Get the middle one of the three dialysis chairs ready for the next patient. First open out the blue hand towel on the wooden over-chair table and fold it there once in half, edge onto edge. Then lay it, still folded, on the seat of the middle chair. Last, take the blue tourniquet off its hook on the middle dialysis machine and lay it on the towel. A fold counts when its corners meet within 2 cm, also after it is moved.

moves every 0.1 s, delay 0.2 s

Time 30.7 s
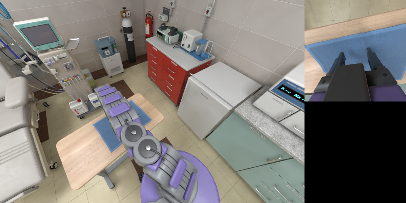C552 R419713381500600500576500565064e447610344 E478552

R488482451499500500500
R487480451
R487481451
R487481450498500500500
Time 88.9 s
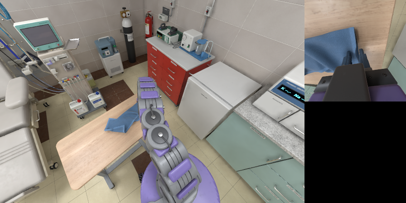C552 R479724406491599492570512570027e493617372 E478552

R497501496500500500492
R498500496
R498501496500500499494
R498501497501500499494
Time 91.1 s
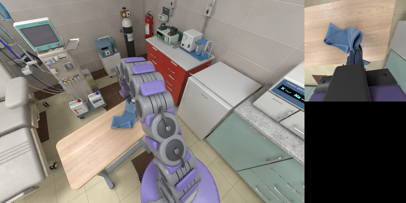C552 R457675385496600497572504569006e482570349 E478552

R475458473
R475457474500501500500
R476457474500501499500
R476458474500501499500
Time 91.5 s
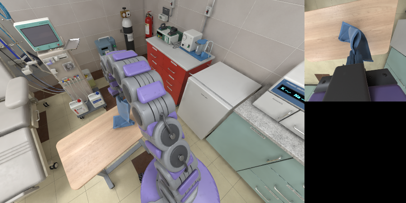C552 R446657375498600498573503568006e476558337 E478552

R476458474500501499500
R475457475501501500500
R476457474
R476458474500501500500
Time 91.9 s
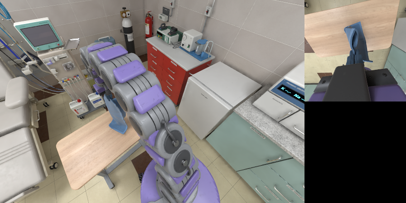C552 R435639364499600499574501567006e471548325 E478552

R478461477500502499500
R487476485
R496492495
hold
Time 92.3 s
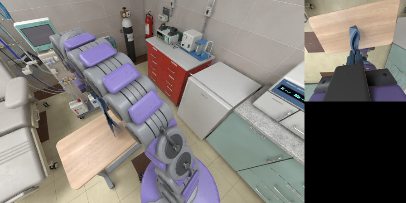C552 R424622353500600500575500566006e466540315 E478552

hold
hold
hold
R502498500
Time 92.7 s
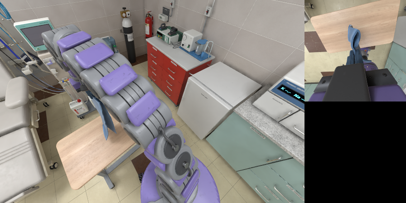C552 R422620352500600500576500565006e465540314 E478552

R503498500
hold
hold
hold
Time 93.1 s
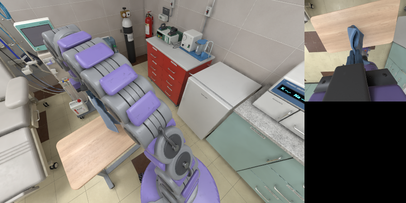C552 R423620352500600500576500565006e465540314 E478552

hold
hold
hold
hold
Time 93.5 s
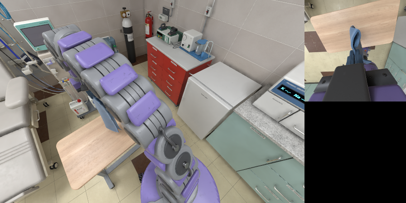C552 R423620352500600500576500565006e466540314 E478552

hold
hold
hold
hold
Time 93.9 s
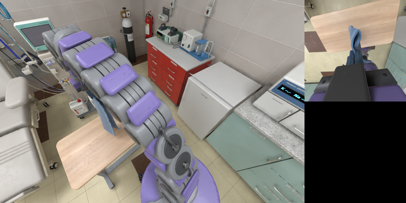C552 R423620352500600500576500565006e465540314 E478552

hold
hold
hold
hold
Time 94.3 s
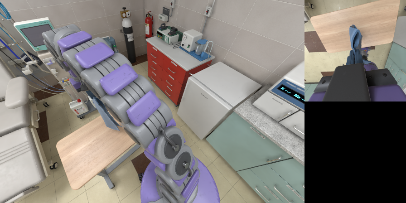C552 R423620352500600500576500565006e465540314 E478552

hold
hold
hold
hold
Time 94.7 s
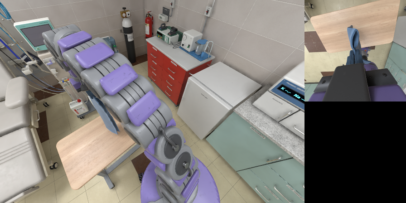C552 R423620352500600500576500565006e465540314 E478552

hold
hold
hold
hold
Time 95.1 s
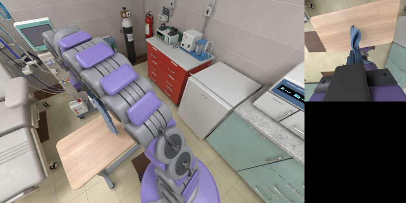C552 R423620352500600500576500565006e465540314 E478552

hold
hold
hold
hold
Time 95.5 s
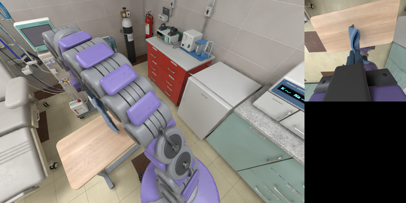C552 R423620352500600500576500565006e465540314 E478552

hold
hold
hold
hold
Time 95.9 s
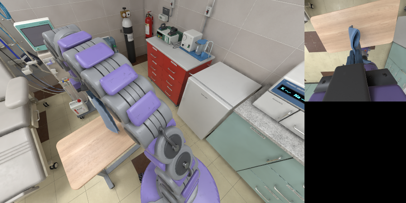C552 R423620352500600500576500565006e465540314 E478552

hold
hold
hold
hold
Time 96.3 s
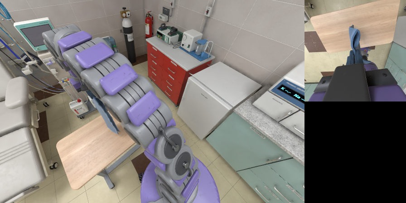C552 R423620352500600500576500565006e465540314 E478552

hold
hold
hold
hold
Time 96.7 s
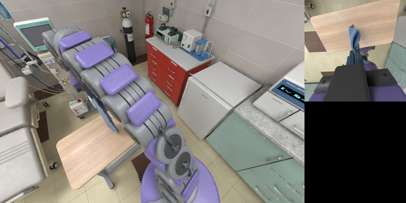C552 R423620352500600500576500565006e465540314 E478552

hold
hold
hold
hold
